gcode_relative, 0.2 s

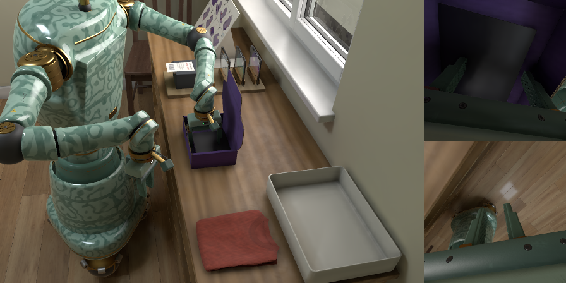R 457 -358 121, 2 -1 -100, -9 -100 0, 28. L 519 -2 25, 4 3 -100, -88 -47 -6, 90. Base. Camera 818 -1039 931, -19 74 -64, 96 29 4

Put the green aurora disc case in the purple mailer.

T2 G91 G1 X-5.9 Y2.5 Z32.0 A-0.9 B1.7 C0.0 S80.9
